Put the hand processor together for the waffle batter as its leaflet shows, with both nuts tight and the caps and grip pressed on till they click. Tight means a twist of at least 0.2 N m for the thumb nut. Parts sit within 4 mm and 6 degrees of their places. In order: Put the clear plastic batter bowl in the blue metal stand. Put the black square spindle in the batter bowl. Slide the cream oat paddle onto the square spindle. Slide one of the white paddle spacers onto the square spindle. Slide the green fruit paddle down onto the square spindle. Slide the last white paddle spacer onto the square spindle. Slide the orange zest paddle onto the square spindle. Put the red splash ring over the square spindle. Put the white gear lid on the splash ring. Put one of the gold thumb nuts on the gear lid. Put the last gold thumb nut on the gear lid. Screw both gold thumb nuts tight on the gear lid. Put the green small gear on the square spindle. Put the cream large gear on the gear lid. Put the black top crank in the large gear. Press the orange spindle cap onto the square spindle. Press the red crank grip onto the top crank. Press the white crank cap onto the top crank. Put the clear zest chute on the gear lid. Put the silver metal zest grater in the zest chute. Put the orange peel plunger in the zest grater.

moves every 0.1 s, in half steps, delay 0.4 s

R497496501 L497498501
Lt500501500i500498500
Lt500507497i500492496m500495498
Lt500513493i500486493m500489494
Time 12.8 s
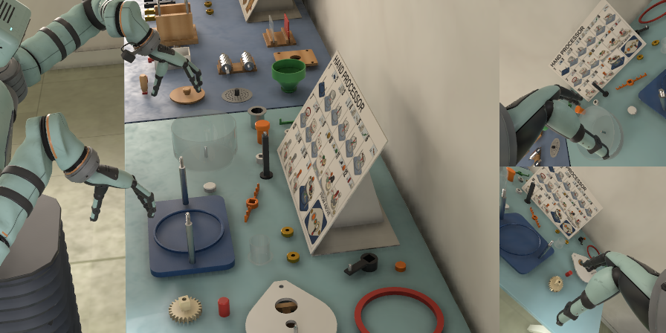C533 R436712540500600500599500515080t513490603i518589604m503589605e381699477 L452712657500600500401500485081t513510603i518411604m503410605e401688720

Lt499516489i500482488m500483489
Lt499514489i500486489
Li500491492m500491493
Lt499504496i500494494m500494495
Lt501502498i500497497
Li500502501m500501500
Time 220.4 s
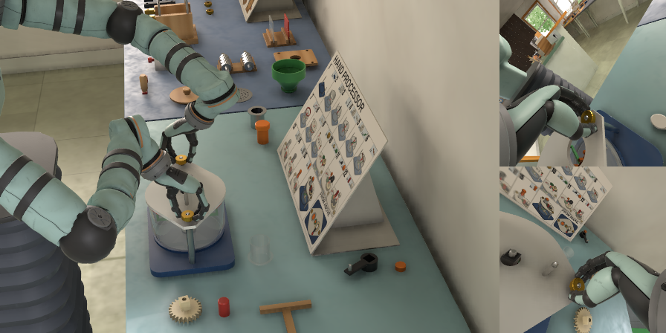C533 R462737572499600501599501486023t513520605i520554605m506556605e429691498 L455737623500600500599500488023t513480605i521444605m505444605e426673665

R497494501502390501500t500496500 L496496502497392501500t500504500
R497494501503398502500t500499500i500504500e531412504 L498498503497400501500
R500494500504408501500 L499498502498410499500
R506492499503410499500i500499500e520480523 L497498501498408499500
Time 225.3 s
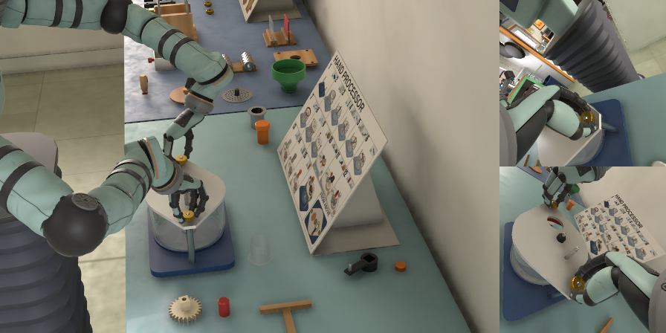C533 R462737572498600500585502552020t511522604i521555605m505555605e429682488 L455737624500600499586500552020t514478604i520447605m505445604e423674674

L497496498
Rt505515496
hold
Rt503510498i499497499m500498499 Lt498491498i499503499m500503499
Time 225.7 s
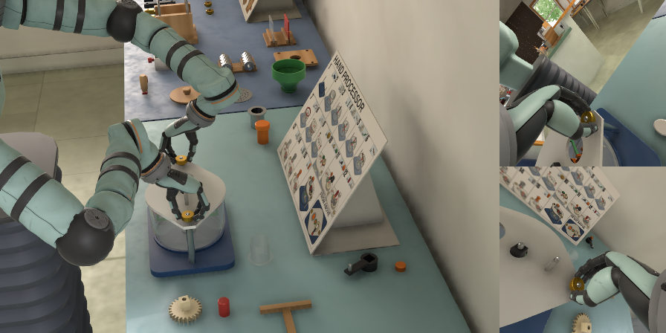C533 R462737572499600502598501481020t510522604i520554605m505555605e428694501 L455737624499600499598501481020t515478604i520447605m505445604e427672663

R500498500498494499500t500502500i500499500m500499500 L497498498501494498500t500498500i500501500m500501500
R500498500497478501500t499499500i500501500m500501500 L497498498501478498500t500501500i500499500m500499500
R498498499497440501500t500499500i500502500m500502500 L496498499501440498500t500501500i500499500m500498500
R498498499499406502500t500499500i500502500m500503500 L497498501501406498500t500502500i500498500m500498500
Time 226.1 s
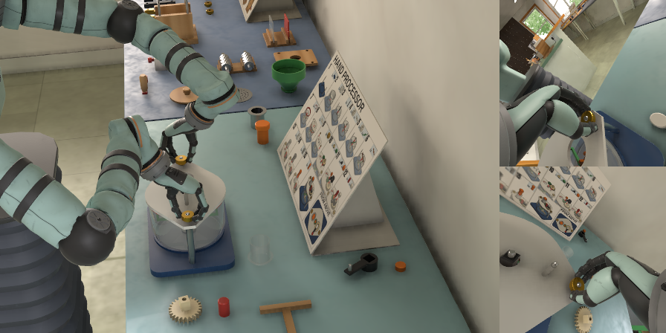C533 R462737572499600501598501478020t511522604i520554605m505555605e428695502 L455737624499600500598500478020t515478605i520446605m506445605e427672663

R498498499499392502500t500498500i500503500m500503500e502426429 L497498501500394500500t500502500i500497500m500497500
R496498499500390500500t500494499i500508500m500507500 L497498501500392500500t500506499i500492500m500493500e464506575
R496498499502388501500t501493499i500508500 L498498503500390500500t499506499i500492500
R497496501501390503500t502496500m500505500 L498498503498392499500t499503500
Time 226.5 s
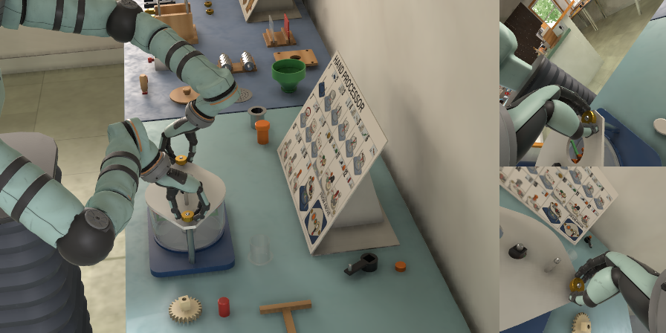C533 R462737572499600500600501509024t511519605i520556605m505556605e429688493 L455737623500600500600500510024t514481605i520445605m506443605e425673669

R500494500502402501500t501499500e534414511 L498498503498400499500t499501500m500498500
R504496498502410501500t501501500 L498496503498408499500
R505496496500408500500e520494528 L499496502498406499500
R500496500502398501500 L499500502501396498500
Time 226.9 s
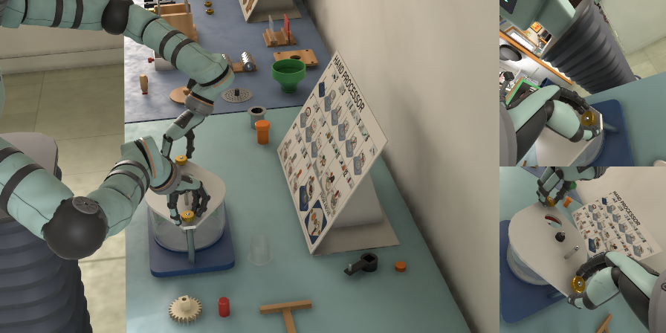C533 R461738572499600499560502580037t511513604i520563605m505563605e431671485 L455737623500600501561499579037t514486604i520437606m506437605e415674686

R496496502503396502500 L497498501501396498500
R496494502502400501500 L495494497497404498500e467510524
R496496502500400500500 L493496496497404498500
R496496502499396502500 L497496498499396497500e468570493
